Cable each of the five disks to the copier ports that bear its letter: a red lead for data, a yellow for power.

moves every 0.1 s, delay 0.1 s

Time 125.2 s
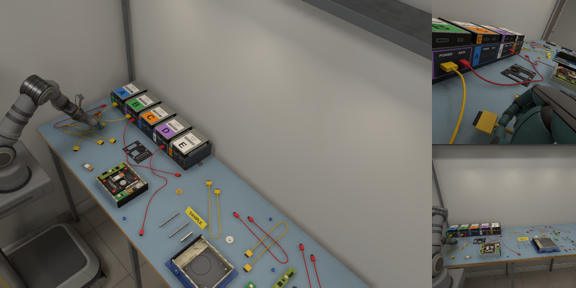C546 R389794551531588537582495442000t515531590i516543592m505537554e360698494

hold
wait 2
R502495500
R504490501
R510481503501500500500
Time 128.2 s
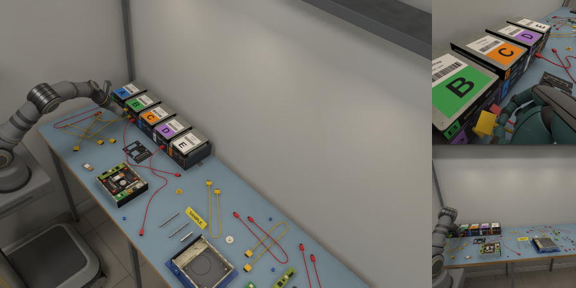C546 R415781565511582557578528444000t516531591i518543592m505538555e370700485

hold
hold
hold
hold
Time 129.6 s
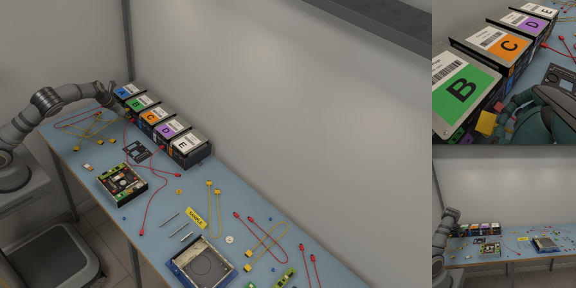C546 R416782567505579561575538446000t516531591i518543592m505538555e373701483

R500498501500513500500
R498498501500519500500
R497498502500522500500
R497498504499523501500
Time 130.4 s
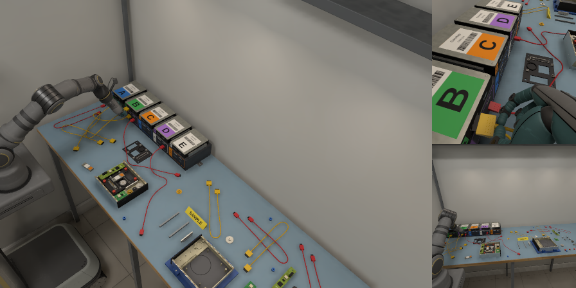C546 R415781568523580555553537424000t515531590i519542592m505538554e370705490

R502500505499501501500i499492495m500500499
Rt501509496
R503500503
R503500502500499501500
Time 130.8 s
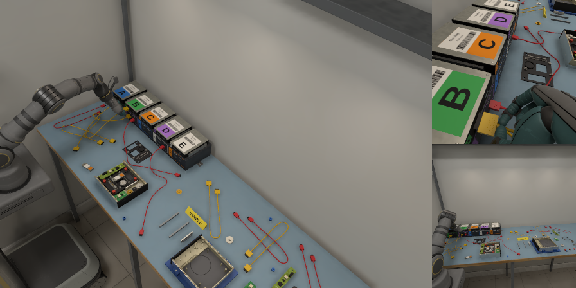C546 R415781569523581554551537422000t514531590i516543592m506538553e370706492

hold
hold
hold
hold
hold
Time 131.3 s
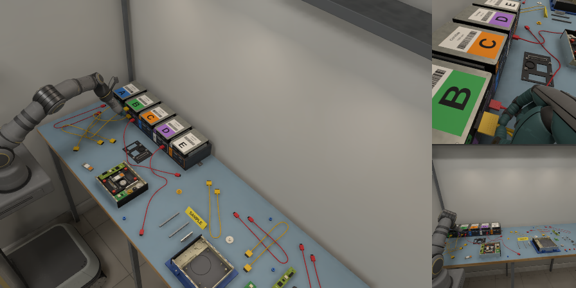C546 R415781569522581554551538423000t514531590i516543592m506538553e370706492

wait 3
R503499503499503501500t502510495i502490493
R504498504498506502500t502513493i502487491
R505498506498508502500i503487491
R507499508498508502500
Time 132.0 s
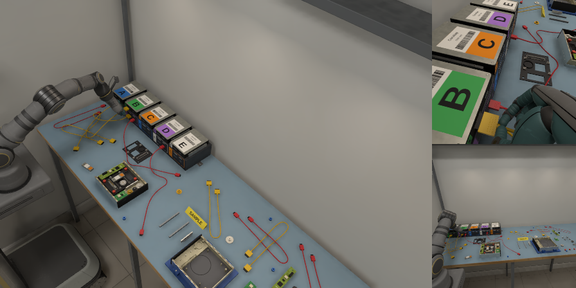C546 R415781569523582553548537421000t514532590i516543592m506538553e370707493

R508500508499506502500
R509500509
hold
hold
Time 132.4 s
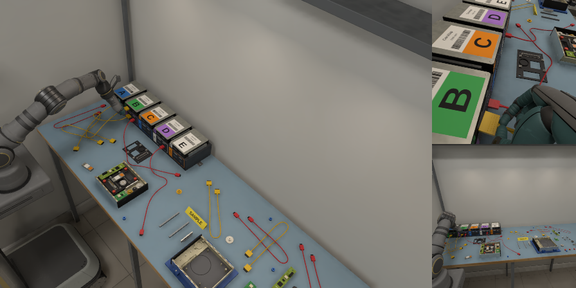C546 R415780570525583550542537417000t514532590i516543592m506538553e370710496

hold
hold
hold
hold
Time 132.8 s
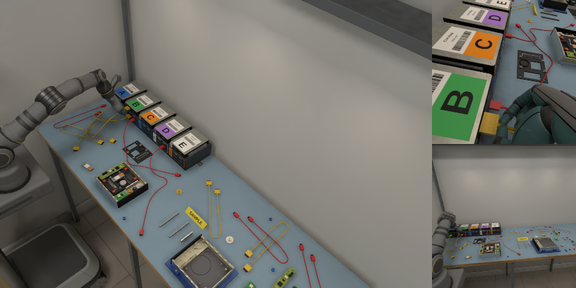C546 R416780570525583550542537417000t513533590i516544592m506538553e370711496

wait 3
R504501503
R503501502
R502501501t503507496i502491494m500500502
R501501501t502499499i500501498m500500504
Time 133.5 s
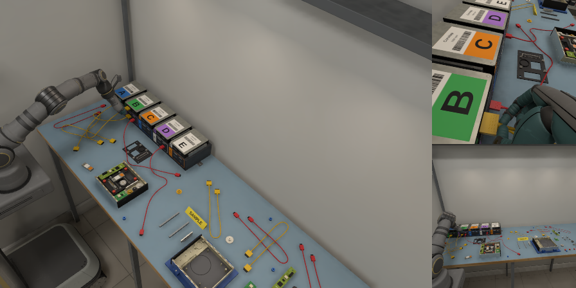C546 R416780570525583550542537417000t513533589i516544591m506538553e370710496

Rt502494501i499508500m500498507
R501500500t502493502i499509501m500499507
R500495498t502492503i499509501
R498489496t503492503i500504500
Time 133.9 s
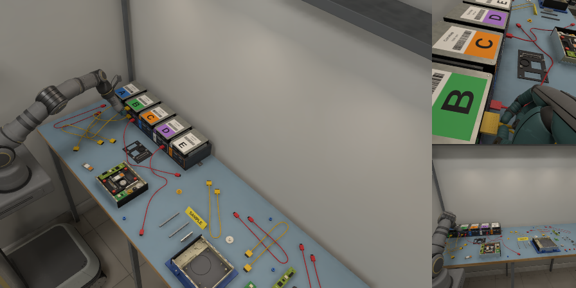C546 R416781570525583550542537417000t513531588i515550591m506536560e370710496

R494478493t503493503i500501500m500500501
R490468489t503492502i500501500
R486463486t500498500
R486462485t499501499
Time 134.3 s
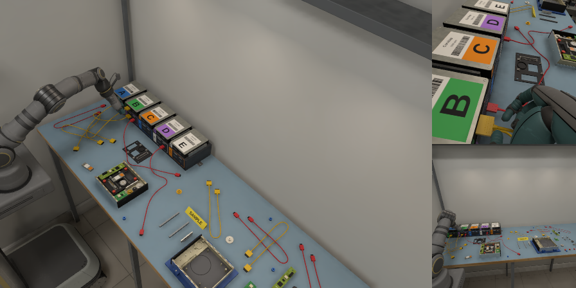C546 R414776569525583550542537417009t516523591i515554591m506536562e369706494

R489468487
R491476491
R495485494
hold
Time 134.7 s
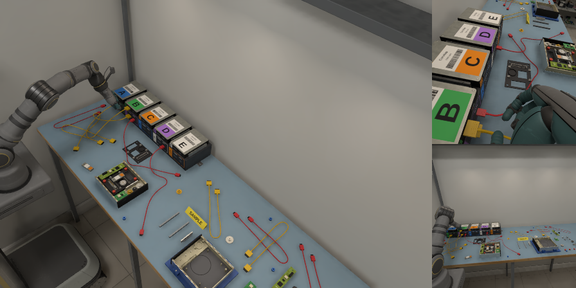C546 R410766565525583550542537417009t515524591i515555592m506536562e366699489

hold
hold
hold
R497501500499498499500
R492502501497495498500
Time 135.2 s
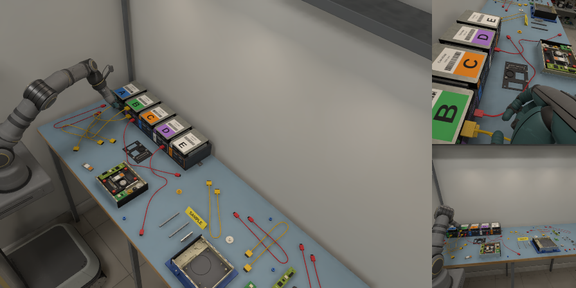C546 R409764564525583550542537417009t515524591i515555592m506536562e366698488

R481504502495489497500
R470506503492483495500
R459509504490477492500
R452511505488473490500
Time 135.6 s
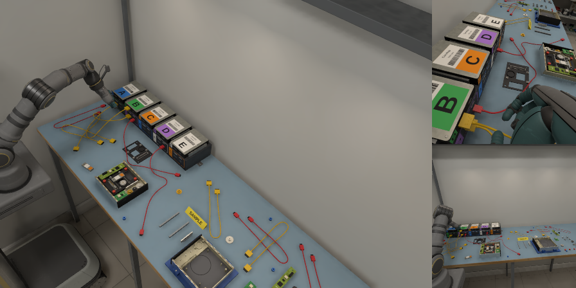C546 R405765565523584549550533420009t515524591i515555592m506536562e364697488

R448513505488471488500
R447514506489470487500
R448515506491471486500
R451518506493472486500
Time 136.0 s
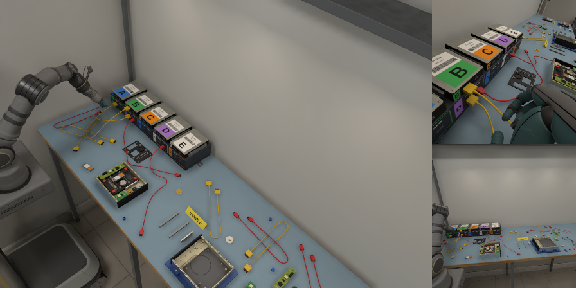C546 R390769566520588544574517435009t515524591i515555592m506536562e359694489

R457523507494476487500
R465530507496479489500
R475535508497485492500
R483537508499489495500
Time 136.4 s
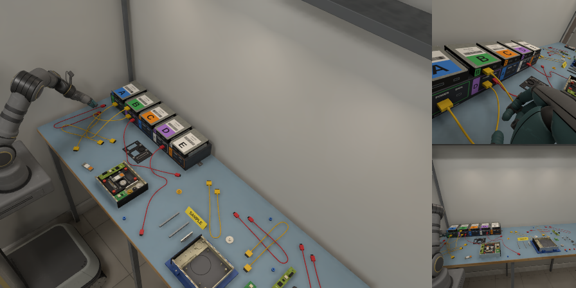C546 R376775568520588543590501456009t515524591i515555592m506536562e355693492

R491532506
R496525504500497499500
R500515502
hold
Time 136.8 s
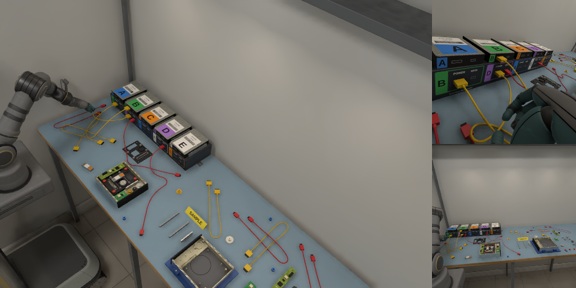C546 R372785571520588544594496465009t515524591i515555592m506536562e355698498

hold
R501501500
hold
hold
R498504500500499500500
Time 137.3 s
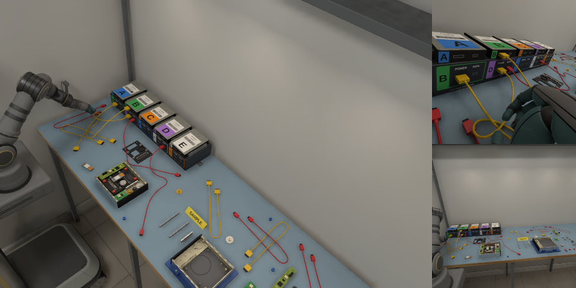C546 R372787571520588544594496465009t515524591i515555592m506536562e355699499

R495509500500498500500
R490518500500496500500e503510508
R487526500500494500500
R490530502500494500500
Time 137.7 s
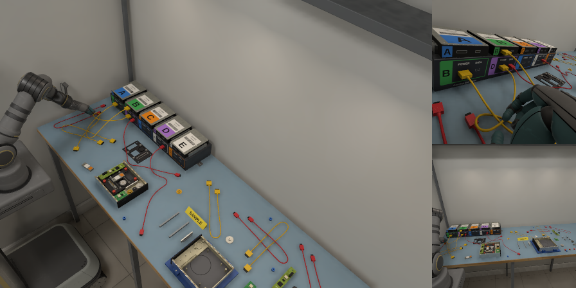C546 R370790571519588544594496467009t515524591i515555592m506536562e355700500

R495529504
R503522508
R511514511500499500500
R516507514
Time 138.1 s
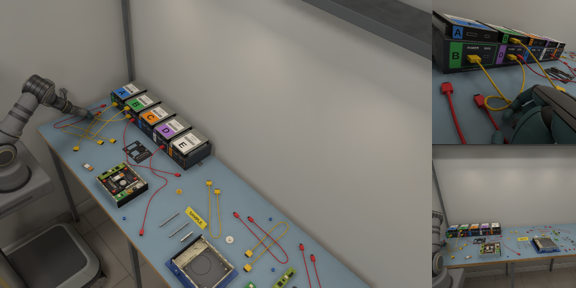C546 R369799573517588545596496471009t515524591i515555592m506536562e356705504

R517503515
R515502512
R512501509
hold
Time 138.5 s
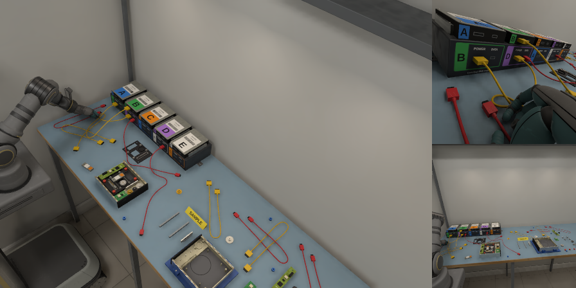C546 R373800577517588545596496472009t515524590i515555591m506536562e357708506

R505501503
hold
Ri499500500
hold
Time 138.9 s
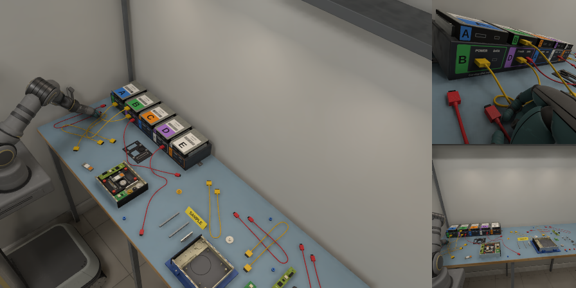C546 R375800578517588545596496472009t515524590i515555591m506536562e357709506

Rt499501500
Rt499503500i500497500
Rt500505500i501495500
hold
Ri501495500
Ri500495500
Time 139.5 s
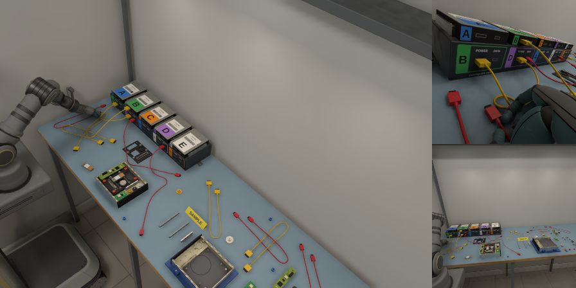C546 R375800578517588545596496472004t515527590i515551592m506536562e357709506

Ri500495500
Rt499502500i500495500
Rt500503500i501495499
Rt500504500i501495499
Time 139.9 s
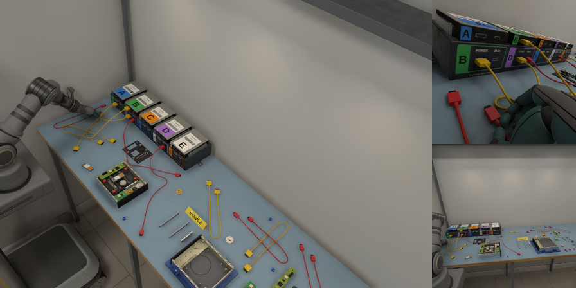C546 R375800578517588545596496472000t515528590i516545592m506536562e357709506

Rt500504500i501495498
Rt499505500
hold
Rt500502499i500498498
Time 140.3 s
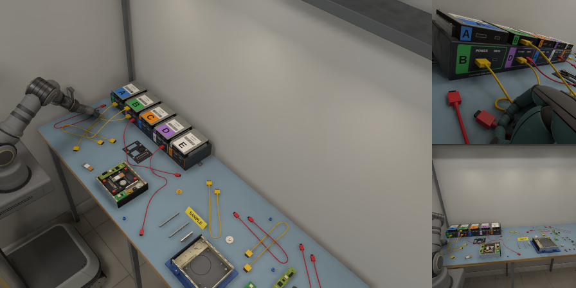C546 R375800578517587545596496472000t515530591i516542592m506536562e357709506

Rt500505497i501494496m500500499
Rt501508495i502492494m500500497
hold
Ri502492495m500500497
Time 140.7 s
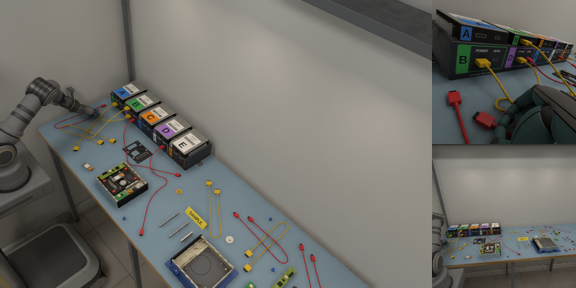C546 R375800578517588545596496472000t515530590i516542592m506536561e357709506

R500498499m500500497
R498494498
R496487497m500500497
R494480497t500507497i501493496
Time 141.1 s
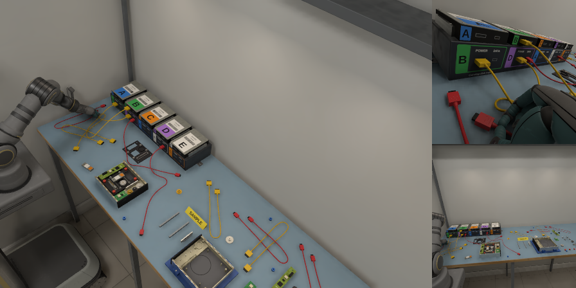C546 R375800578517588545596496472000t515530590i516542591m506536557e357709506

R494479497t500505498i501495497m500500497
R495482497t500504498i501496497m500501498
R497488497
Rm500501500
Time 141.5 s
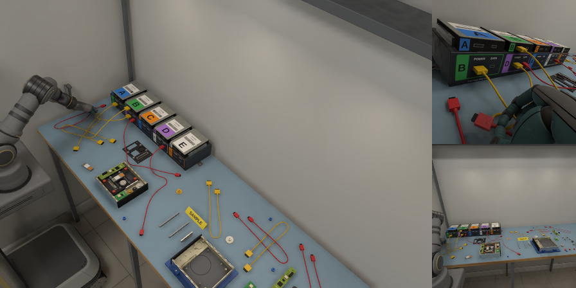C546 R373794577517588545596496472000t515530590i517542592m506537554e356705504

R500497499m500500501
hold
hold
R502497497
R505493494
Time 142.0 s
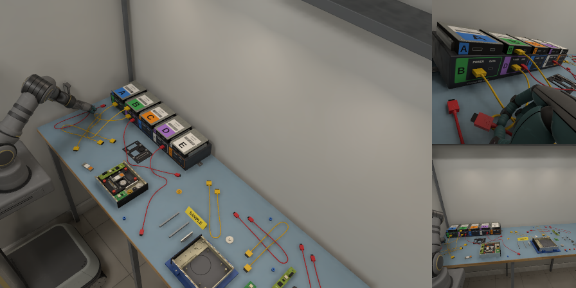C546 R372793577517588545596496472000t515530590i517542592m506537554e356704503

R511487487
R517482480500501500500
R525479472500502500500
R530477467500503501500
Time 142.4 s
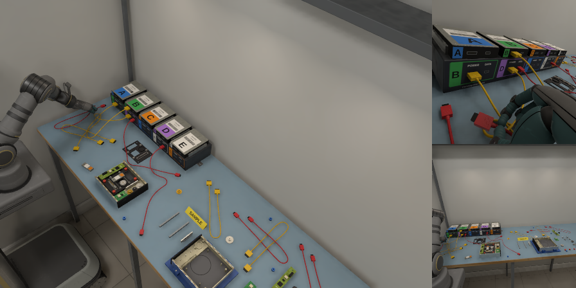C546 R374790574517587545596495472000t515530590i517542592m506537554e356701500

R535479463500505501500
R538480462500507502500
R541484459500509502500
R543486457500511502500e502483469
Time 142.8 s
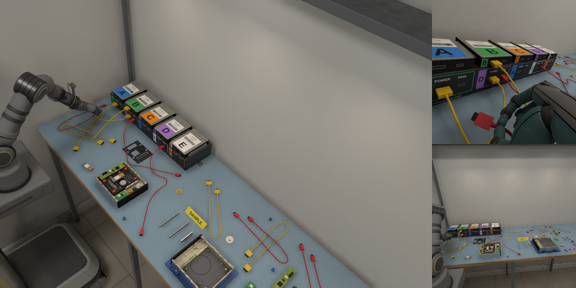C546 R384784564518588545595496468000t515530590i517542592m506537554e357693491

R544489453500512502500e502485470
R544491452500513502500
R544493456500514502500
R542495465500513502500
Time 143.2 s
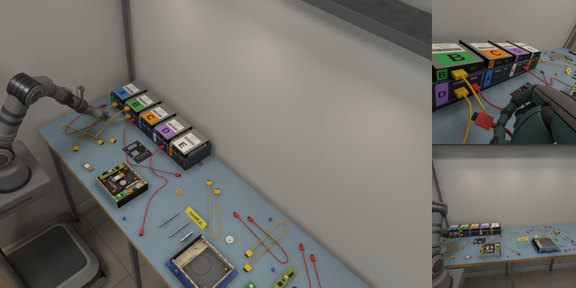C546 R397780551522588543590499457000t515530590i517542592m506537554e357688482

R540497482500511502500
R537499498500508502500
R534502515
R531503528
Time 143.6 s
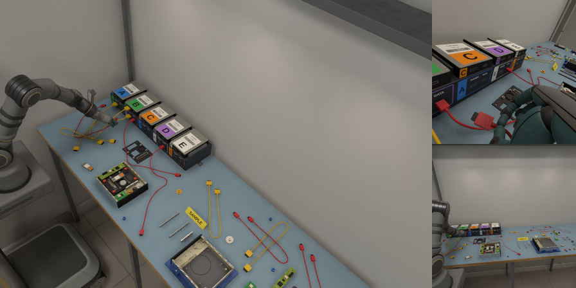C546 R409779543525588540585501447000t515530590i517542592m506537554e359688478

R528504535t500505498i500495497
R525503535t500506498m500500499
R520503528500500499500t500507497i500494496
R515502520i499493495m500501499
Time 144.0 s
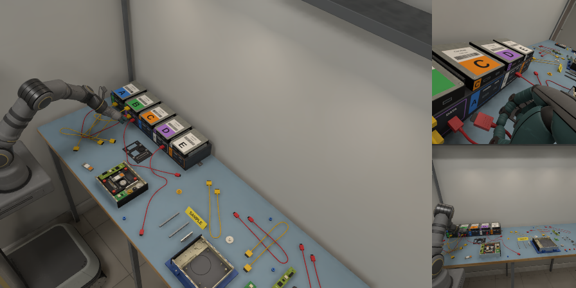C546 R418780552525589539583501445000t516530590i519541592m506537554e365695483

R510501511t500508496
R505500506
Rt500505498i501495497m500500499
Rt500504498i501496497m500499500
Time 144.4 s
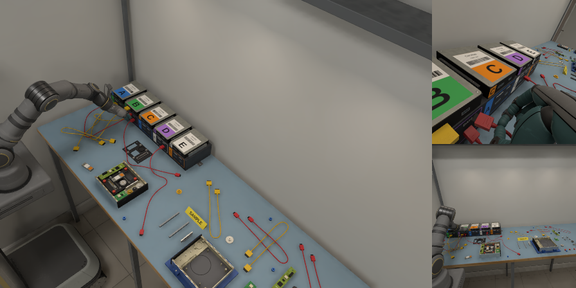C546 R421780557525589539583501445000t515530590i516542592m506538553e368699487

hold
Rm500500501
Rm500500501
hold
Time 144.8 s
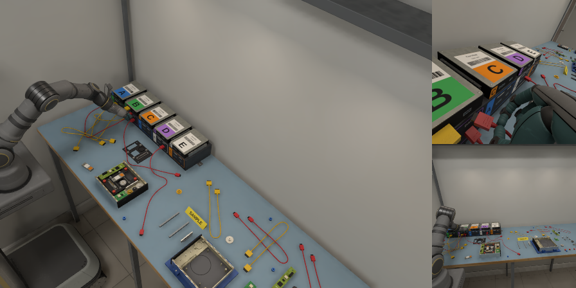C546 R422780557525588539583501445000t516530591i518542592m506537553e368699487

hold
R501500500m500500501
R502500501
R503501503
R504501504
R504501504
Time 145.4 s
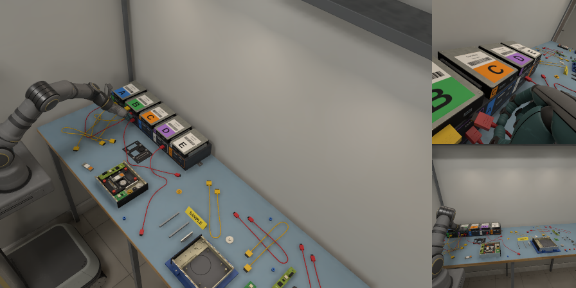C546 R422780557525588539583501445000t516530591i518542592m506537555e368699487

R504501504
R504500503
R503500503
R502499502500503500500
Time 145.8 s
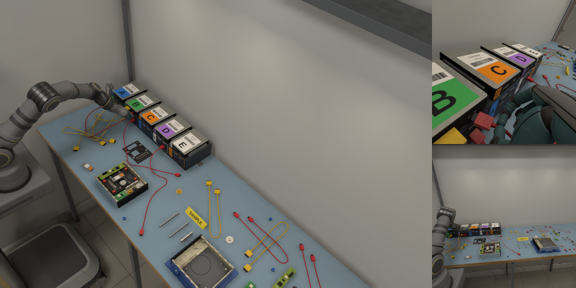C546 R423781559525588539583501445000t516530591i518542592m506537555e368701488

R500499501500507500500
R500499501500514500500t500505498i500495497
R498499502500519500500t500506497i500494496m500500499
R497499503500523501500t500507497m500500498
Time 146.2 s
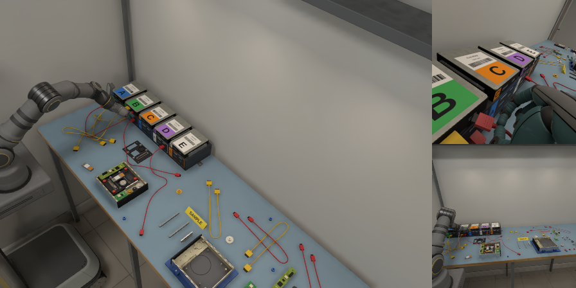C546 R423781559527588538580501440000t515530590i519541591m506537555e368702490

R495499504500524501500i499494496
R494499505499523501500t502508496i502492495
R495499505499520501500
R497499506
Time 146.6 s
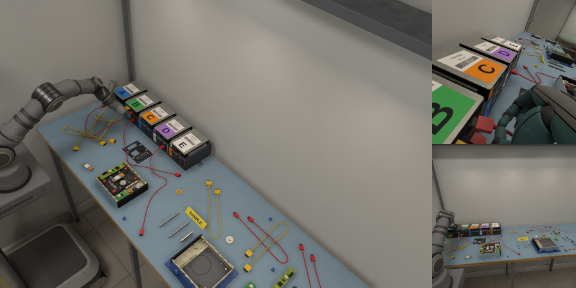C546 R422780559535589530564501423000t514531590i516542592m506537553e368707495

R499499506499507501500
R500500505499502502500m500501500
R501499504
R502500503499499501500
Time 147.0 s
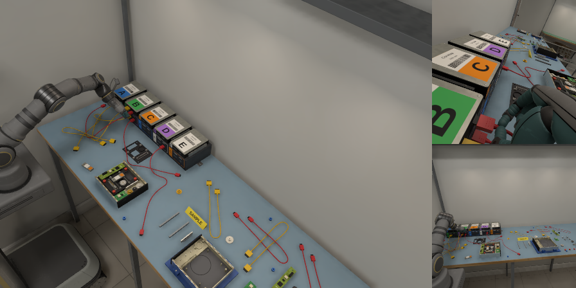C546 R421780561537589525555501417000t514531590i516542592m506537553e367711499

hold
hold
hold
R503499502500502500500t502510495i502491493
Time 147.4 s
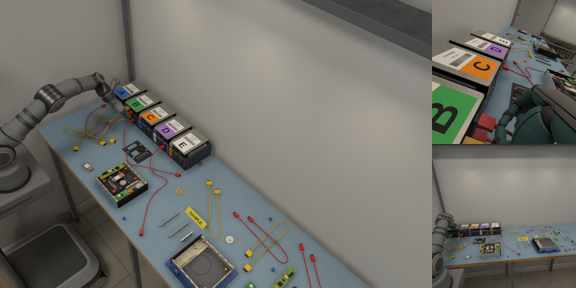C546 R421780561536590525556501417000t514531590i516542592m506538553e367711500

R503499503500504500500t502513493i503488491
R504499505500506500500
R505499506500507500500i503487491
R506499506
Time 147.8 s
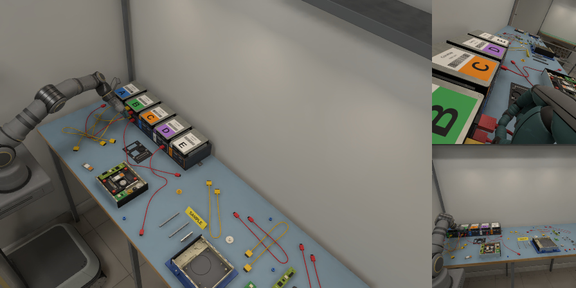C546 R421780561537590523553500415000t514531590i516542591m506538553e367713501

R506499506
hold
hold
hold
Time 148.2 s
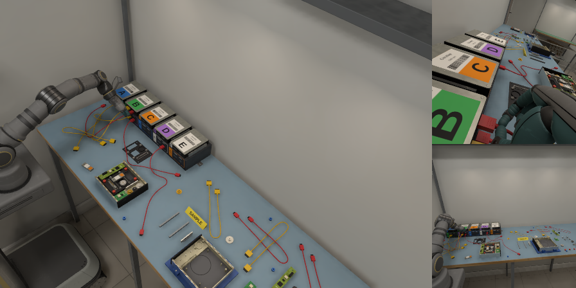C546 R422780562538590522550500413000t514531590i516542592m506538553e367715503

hold
R503501501
R502501501
R501500500t502509495i502492494m500500501
Rt501501498i500502498m500499505
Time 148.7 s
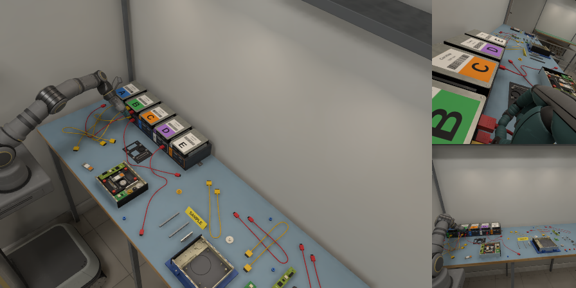C546 R422780562538590522550500413000t514531590i516542592m506538553e367715502

Rt501496500i499510500m499499506
R501499500t501494501i499510501
R499495498i499508501m500500502
R495488495t500495501i499503500m500500502
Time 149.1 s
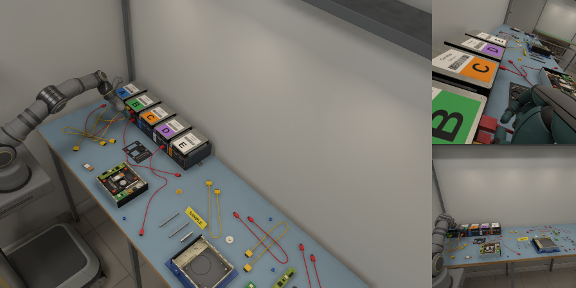C546 R422780562538590522550501413003t514529590i515551592m505537559e367715502

R492478491
R488468487t500498500i500502500m500499503
R487463485m500500502
R487463485
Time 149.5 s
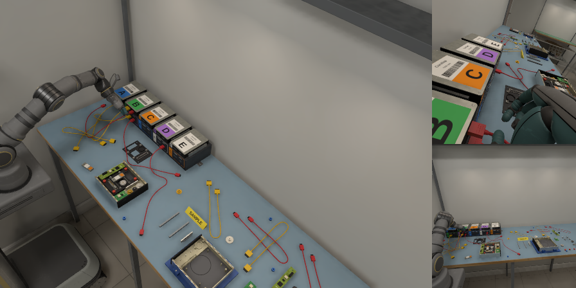C546 R420774560538590522550501413008t515525591i515554592m505536561e366710500

R489469488m500500501
R493477491
R495486495
hold
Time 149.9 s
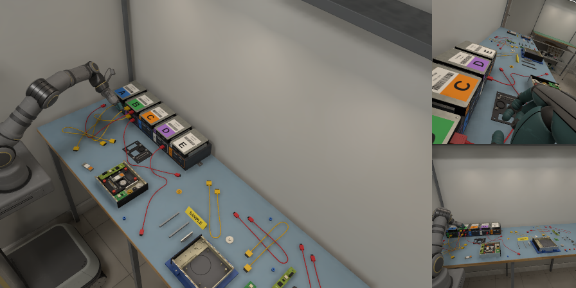C546 R416764557538590522550501413009t515524591i515555592m505536562e364702495

hold
hold
hold
R497500501500498500500
R493502504500494499500
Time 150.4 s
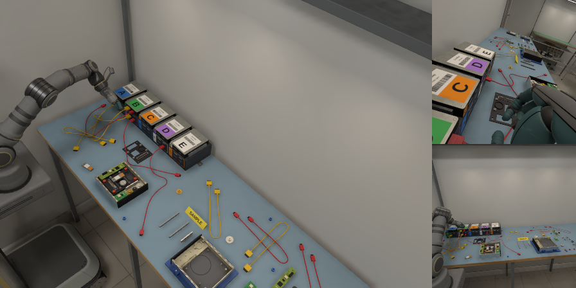C546 R416763556538590522550500413009t515524591i515555592m505536562e364701494

R485504509500487499500
R476506515500480499500
R467508520500473499500
R460510525500467498500
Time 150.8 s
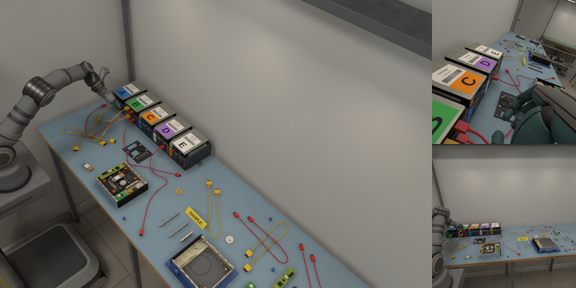C546 R411765559535590527561500421009t515524591i515555592m505536562e362699494

R455512528500464498500
R453512529500462498500
R452512530501461498500
R453513529501461498500e495492494
